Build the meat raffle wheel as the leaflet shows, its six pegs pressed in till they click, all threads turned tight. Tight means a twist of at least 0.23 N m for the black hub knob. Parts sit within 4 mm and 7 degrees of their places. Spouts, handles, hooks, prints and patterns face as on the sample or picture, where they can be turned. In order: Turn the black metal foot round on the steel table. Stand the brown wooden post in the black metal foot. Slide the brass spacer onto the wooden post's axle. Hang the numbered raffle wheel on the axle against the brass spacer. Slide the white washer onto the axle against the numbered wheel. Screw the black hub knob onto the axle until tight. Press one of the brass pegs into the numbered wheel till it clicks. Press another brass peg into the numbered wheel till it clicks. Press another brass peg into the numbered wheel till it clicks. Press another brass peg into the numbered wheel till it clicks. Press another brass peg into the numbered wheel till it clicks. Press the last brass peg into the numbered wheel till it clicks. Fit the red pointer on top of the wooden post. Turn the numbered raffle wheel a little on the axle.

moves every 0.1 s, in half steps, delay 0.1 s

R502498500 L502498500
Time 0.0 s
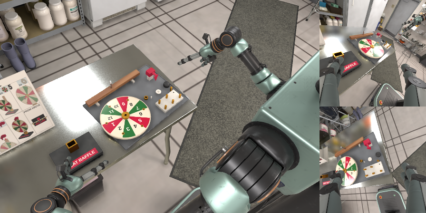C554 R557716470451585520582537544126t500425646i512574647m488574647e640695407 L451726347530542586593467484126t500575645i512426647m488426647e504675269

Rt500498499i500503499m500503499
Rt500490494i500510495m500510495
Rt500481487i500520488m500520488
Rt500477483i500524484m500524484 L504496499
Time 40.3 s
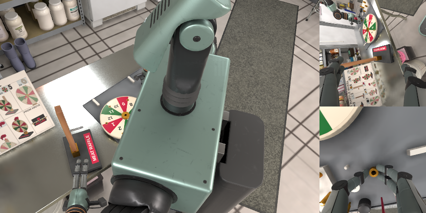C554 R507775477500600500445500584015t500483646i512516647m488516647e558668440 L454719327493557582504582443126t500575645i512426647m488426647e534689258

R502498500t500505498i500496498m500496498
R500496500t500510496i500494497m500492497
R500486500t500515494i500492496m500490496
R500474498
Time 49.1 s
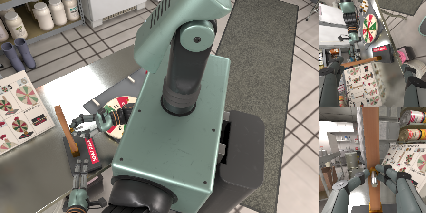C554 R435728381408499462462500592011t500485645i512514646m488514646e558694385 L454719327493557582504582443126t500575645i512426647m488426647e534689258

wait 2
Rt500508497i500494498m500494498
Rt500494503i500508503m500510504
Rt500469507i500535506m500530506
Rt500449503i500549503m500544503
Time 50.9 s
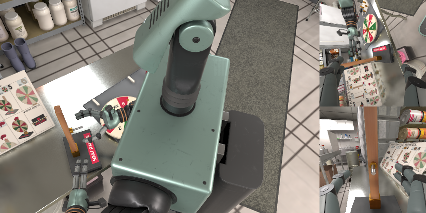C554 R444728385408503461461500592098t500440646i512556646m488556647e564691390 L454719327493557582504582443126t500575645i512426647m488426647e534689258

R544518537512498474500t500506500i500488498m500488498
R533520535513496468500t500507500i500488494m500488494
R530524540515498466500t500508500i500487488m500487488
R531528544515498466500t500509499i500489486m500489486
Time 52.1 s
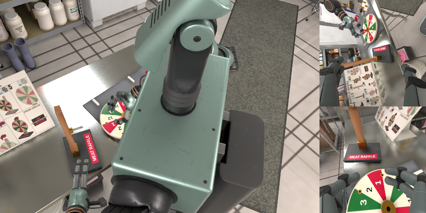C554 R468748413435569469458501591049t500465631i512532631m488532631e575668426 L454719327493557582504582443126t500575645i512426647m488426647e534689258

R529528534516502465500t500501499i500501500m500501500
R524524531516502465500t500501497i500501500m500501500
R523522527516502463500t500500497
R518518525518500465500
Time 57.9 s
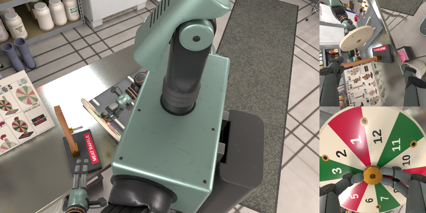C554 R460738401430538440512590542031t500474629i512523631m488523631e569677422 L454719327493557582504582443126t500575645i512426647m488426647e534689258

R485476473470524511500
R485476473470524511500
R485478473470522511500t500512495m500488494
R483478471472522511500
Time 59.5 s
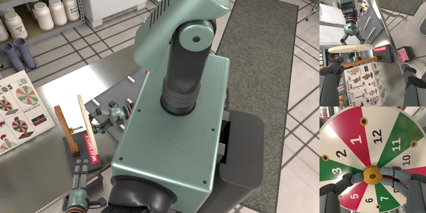C554 R448728388408500461503600494031t500474629i512523631m488523631e568688394 L454719327493557582504582443126t500575645i512426647m488426647e534689258

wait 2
R500498498
hold
R499498496500502498500
R499498496
R497498495
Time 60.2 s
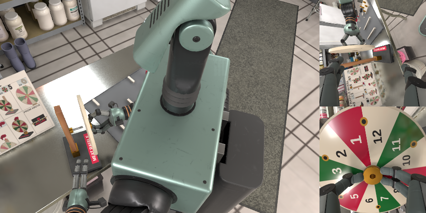C554 R447728388408501461504600494031t500474629i512523631m488523631e568688394 L454719327493557582504582443126t500575645i512426647m488426647e534689258

R495498495
R492498494
R490498494
R490496494
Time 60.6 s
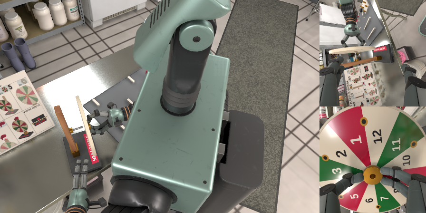C554 R446728387408501461504600494031t500474629i512523631m488523631e567688392 L454719327493557582504582443126t500575645i512426647m488426647e534689258

R493498496
R495498495
R493498496
R493496496
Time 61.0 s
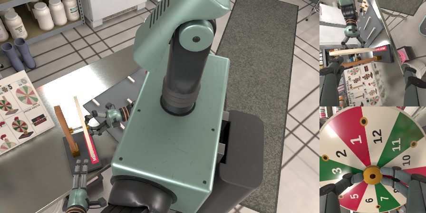C554 R444728386408501461504600494031t500474629i512523631m488523631e566689391 L454719327493557582504582443126t500575645i512426647m488426647e534689258

R491496496
R491496496t500512496i500487493m500487493
R490498494
R492498494
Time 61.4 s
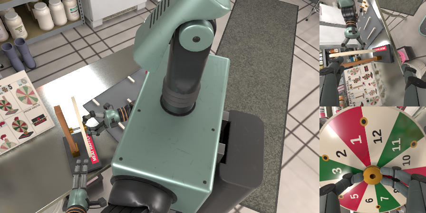C554 R442728385408501461504600494031t500474630i512523631m488523631e565690390 L454719327493557582504582443126t500575645i512426647m488426647e534689258

R493498496
R495496495
R495496497
hold
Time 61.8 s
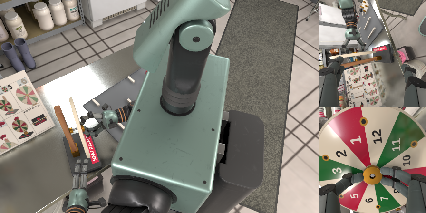C554 R441728384408501461504600494031t500474630i512522631m488523631e563691389 L454719327493557582504582443126t500575645i512426647m488426647e534689258

hold
R500498498502500500500
hold
R501496498500500500500
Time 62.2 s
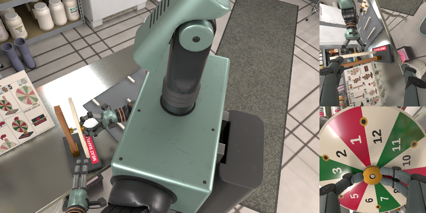C554 R440728384408501462504600494031t500474630i512522631m488523631e563691389 L454719327493557582504582443126t500575645i512426647m488426647e534689258

R502496500
R500496498
R497498497
R493498496
R488498495
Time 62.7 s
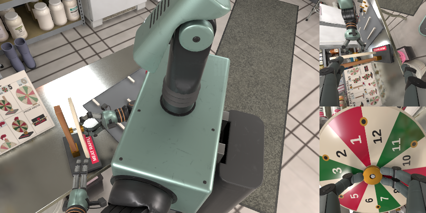C554 R440728384408501462504600494031t500474630i512522631m488523631e563691389 L454719327493557582504582443126t500575645i512426647m488426647e534689258

R486496493
R488496493
R490496492
R490496494
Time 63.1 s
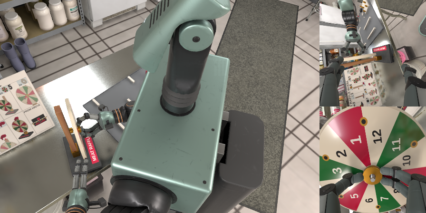C554 R437728383408501462504600494031t500474630i512522631m488523631e560692387 L454719327493557582504582443126t500575645i512426647m488426647e534689258

hold
hold
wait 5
R504498499t500506498i500493497m500493497
Rt500499500i500499500m500499500
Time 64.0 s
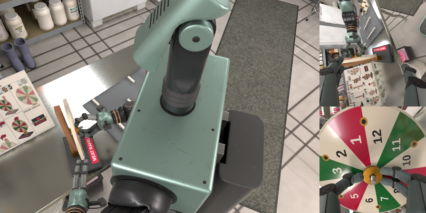C554 R436728382408501462504600494031t500474630i512523631m488523631e559693386 L454719327493557582504582443126t500575645i512426647m488426647e534689258

R504498499t500498500i500501500m500501500
R504498501t500497500i500503500m500503500
R513498503t500496500i500504500m500504500
R520498508t500495500i500507500m500507500
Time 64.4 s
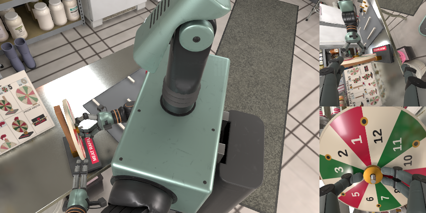C554 R436728382408501462504600494036t500471630i512525631m488525631e560693387 L454719327493557582504582443126t500575645i512426647m488426647e534689258

R527500512t500497499i500506499
R529500512
R525500511i500501500
R518498506m500500499
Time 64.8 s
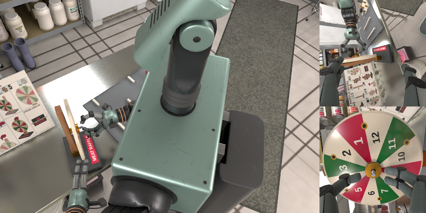C554 R442728385408501461504600494046t500468629i512531630m488531631e564691389 L454719327493557582504582443126t500575645i512426647m488426647e534689258

hold
hold
hold
hold
hold
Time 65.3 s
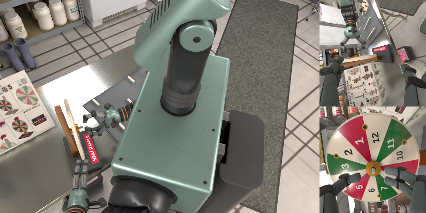C554 R443728385408501461504600494046t500468629i512531631m488531630e565690390 L454719327493557582504582443126t500575645i512426647m488426647e534689258

R500500500
R498500500
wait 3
Rt500499502i500502501m500502502
Rt500490510i500511509m500511510
Rt500476516i500526515m500526516
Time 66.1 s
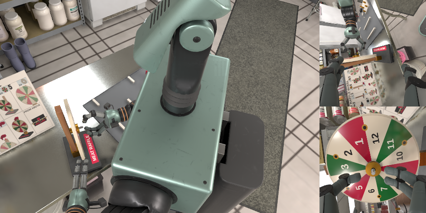C554 R443728385408501462504600494046t500467629i512531631m488531631e565690390 L454719327493557582504582443126t500575645i512426647m488426647e534689258

Rt500468515i500532514m500532514
Rt500471507i500527507m500527507
Rt500481501
Rt500490498i500510499m500509499
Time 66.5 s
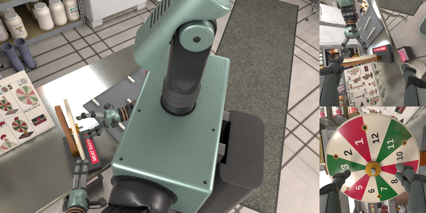C554 R443728385408501462504600494103t500440647i512561647m488561647e565690390 L454719327493557582504582443126t500575645i512426647m488426647e534689258

hold
Rt500498499
B498500500
Rt500499500m500501500 B491499501
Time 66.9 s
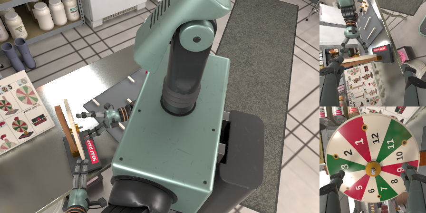C554 R443728385408501462504600494126t500426645i512574646m488573647e565690390 L454719327493557582504582443126t500575645i512426647m488426647e534689258

R502498500 B480498502
B469497502
B460496503
B450494504
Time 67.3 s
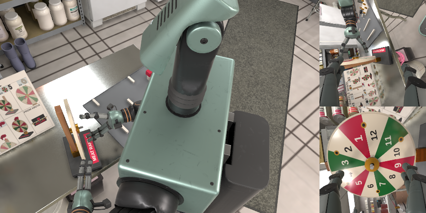C554 R448728384408502461504600494126t500425645i512574646m488574646e572690389 L459719326493557582505582443126t500575645i512426647m488426647e541689256

B442493504
B437493504
B433493505
B431492506
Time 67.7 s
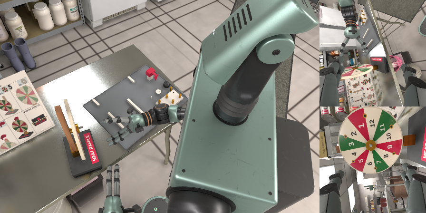C554 R471728380408501460504600494126t500425645i512575646m488574647e594690387 L483719322492557582505582443126t500575645i512426647m488426647e565689253

B428492506
B429492505
B432492505
B434492505
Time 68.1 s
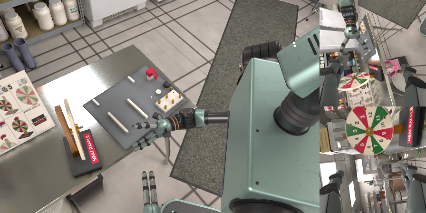C554 R499728374409501459504600494126t500425645i512575646m488574647e621690383 L512719316491557582506582443126t500575645i512426647m488426647e594689250

B439493505
B447494504
B454495504
B464496503
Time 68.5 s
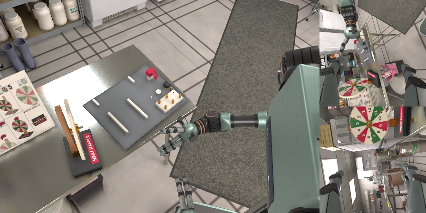C554 R524727370409501457504600494126t500425645i512575646m488574647e645690381 L538719313490557582506582443126t500575645i512426647m488426647e620689247

B473497502
B484498501
hold
hold
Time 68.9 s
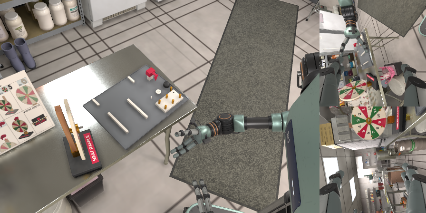C554 R536727368410501457504600494126t500425645i512575646m488574647e657690380 L550719311489557582507582444126t500575645i512426647m488426647e632689246

hold
hold
hold
hold
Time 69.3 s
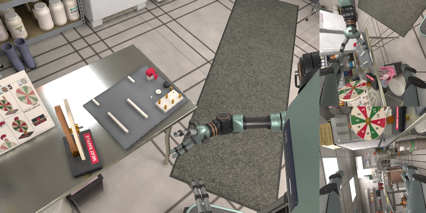C554 R534728369410501457504600494126t500425645i512575646m488574647e657690380 L548719311489557582507582443126t500575645i512426647m488426647e633689246

hold
R500506500e500508500 L500508500e500508500
R498520500e500520500 L498520500e500520500
R498534499e500534500 L498532500e500534500
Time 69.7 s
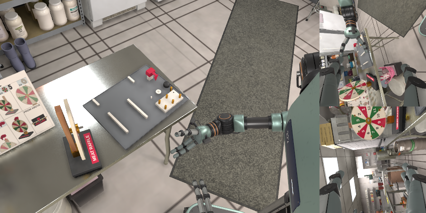C554 R535728368410501457504600494126t500425645i512575646m488574647e657690380 L549719311489557582507582443126t500575645i512426647m488426647e633690246

R500544498e500542498 L500542500e500542500
R500552500e496546499 L502552500e500544500
R502552500e496546499 L502552500e500544500
R502544500e500544500 L500544498e500542498
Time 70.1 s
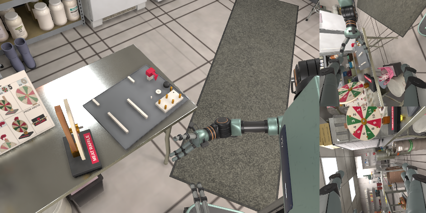C554 R535737368410501457504600494126t500425645i512575646m488574647e656698380 L549728311489557582507582443126t500575645i512426647m488426647e633698246

R500542500e500544500 L500542498e500544498
R500542500e500544500 L500542500e500544500
R500542500e500544500 L500544500e500544502
R502544500e500544500 L500544500e500544500
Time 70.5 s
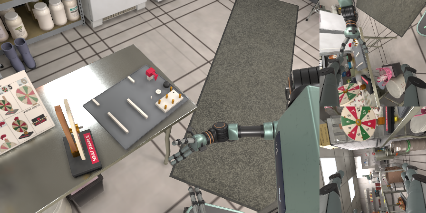C554 R535746368410501457504600494126t500425645i512575646m488574647e656708379 L549737311489557582507582444126t500575645i512426647m488426647e633706246

R502542500e500544500 L500542500e500544500
R500544500e500544500 L502544500e500544500
R500540498e500544500 L502542500e500544500
R500542500e500544500 L500542498e500544498
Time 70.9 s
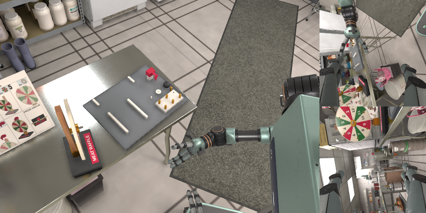C554 R535755368410501457504600494126t500425645i512575646m488574647e656716380 L549747311489557582507582444126t500575645i512426647m488426647e633715246

R500540500e502542500 L500540498e500544498
R500542500e500544500 L500542500e500544500
R500540498e500544500 L500542500e500544502
R502536500e504542501 L500536500e500544500
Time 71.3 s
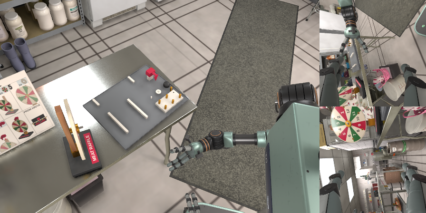C554 R535764368410501457504600494126t500425645i512575646m488574647e656725380 L549756311489557582507582444126t500575645i512426647m488426647e633724246

R502524500e507536503 L502524500e500538498
R500510500 L502510500
hold
hold
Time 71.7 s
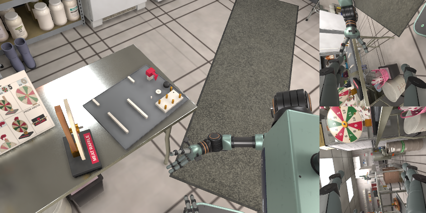C554 R535770368410501457504600494126t500425645i512575646m488574647e657732380 L549761311489557582507582443126t500575645i512426647m488426647e633732246

hold
hold
R501498504504498499500t500504500i500495500m500496500 L494498501501498498500t500497500i500504500m500504500
R499496513507496496500t500512500i500487500m500488500 L488496503503498495500t500488500i500512500m500512500
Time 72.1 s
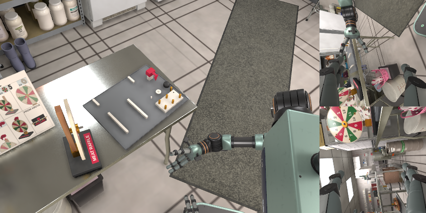C554 R535770368410501457504600494126t500425645i512574646m488574647e657732380 L549761311489557582507582444126t500575645i512426647m488426647e633731246

R498494525512492491500t500512500i500487500m500488500 L479492505504496493500t500488500i500512500m500512500
R494492536516490488500t500510500i500488500m500489500 L469488509507494488500t500490500i500511500m500511500
R494490545522486487500t500507500i500488500m500489500 L460486512510492483500t500493500i500511500m500511500
R493488551523484484500t500506500i500488500m500489500 L452484513514490480500t500494500i500511500m500511500
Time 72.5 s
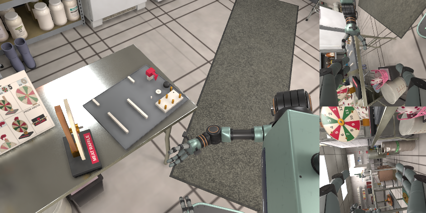C554 R535769374413511452511599504103t500438646i512559646m488560647e657730388 L544759313490554584515584447104t500562646i512440647m488440647e628734246

R492486555527484483500t500505500i500488500m500489500 L446480515513488478500t500494500i500511500m500511500
R491484558527484483500t500506500i500488500m500489500 L444480517513488478500t500494500i500511500m500511500
R491482560527484483500t500507500i500488500m500489500 L443480518515488476500t500493500i500504500m500504500
R491484560525484484500t500509500i500488500m500489500 L444480517515488476500t500492500i500504500m500504500
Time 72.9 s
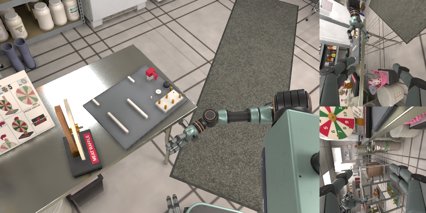C554 R533766385422531446521595524082t500445646i512544646m488546647e655724407 L533755316491548588531585457084t500554646i512454647m488454647e616738246

R491484560525484484500t500509500i500488500m500488500 L444480515515486478500t500491500i500503500m500503500
R491482560527484483500t500509500i500488500m500488500 L446480515515486478500t500501500
R492482562527484483500t500509500i500495500m500489500 L446480515515488478500t500497500i500507500m500507500
R492482562527484483500t500509500i500495500m500494500 L446478515515488478500i500501500m500501500
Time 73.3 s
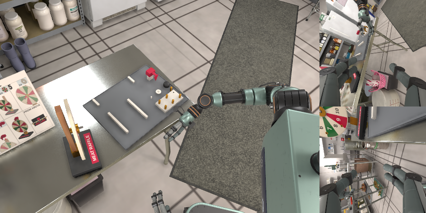C554 R532764397432547445527587541061t500455646i512532647m488534647e648714425 L523752320491541591547582468074t500547646i512456647m488456647e605740248

R490482564525484484500t500511500m500496500 L446480515513488478500t500496500
R489482566525484484500t500512500 L446478515513488476500t500497500i500501500m500501500
R489484566525484484500t500503499i500496499m500496499 L446478517515488478500i500499500m500499500
R489484568527484483500t500503500i500499500m500499500 L446478517515486478500
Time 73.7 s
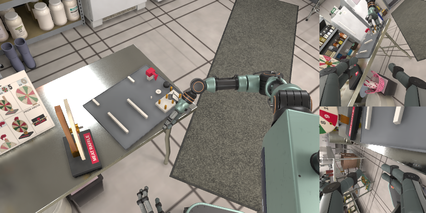C554 R530761410445564447531575559043t500467646i512527647m488528647e640707434 L511748323490533594562576480070t500545646i512458647m488458647e594741251

R490484570529484483500t500503500 L446480515515486478500
R490486570529484483500m500501500 L448480514513488478500
R488488573529484483500i500501500 L446480515515488478500
R487492575527484483500 L446478515515488478500
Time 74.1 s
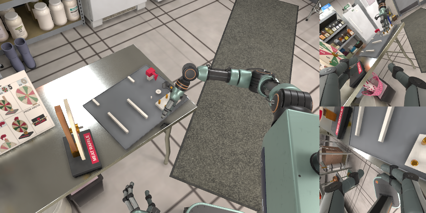C554 R528759427461581457531555577038t500472646i512526646m488527647e630707436 L499743328486525596576564495069t500544646i512458647m488458647e585741254

R487496577527484483500 L446478515515488478500
R487498577529484483500 L448480514513488478500
R487500577529484483500 L448480514513486476500
R487502577529484483500 L446478515513486476500
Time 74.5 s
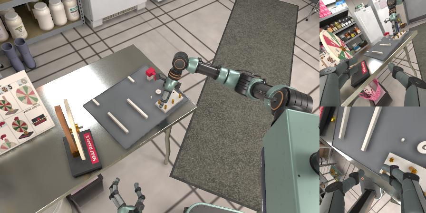C554 R525758444476592470527536589037t500472646i512527646m488527647e616711434 L487739331481518597586551508069t500544646i512458647m488458647e577739258

R489506575529484483500 L446478515515488478500
R489510575529484483500 L446478517515488478500
R488516573529484483500 L446478517515488478500
R488522564525486484500 L448478514515488478500
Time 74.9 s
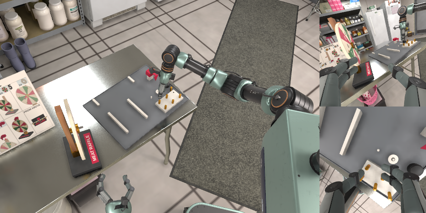C554 R524760458488598484521518596037t500472646i512527646m488527647e600711431 L477735335476512596591536518069t500544646i512458647m488458647e569737261

R492530551522488487500 L446478515515486476500
R495536538517490492500 L448478514513486476500
R499540523511494495500 L450478516513488478500
R500540510 L452478513514488480500
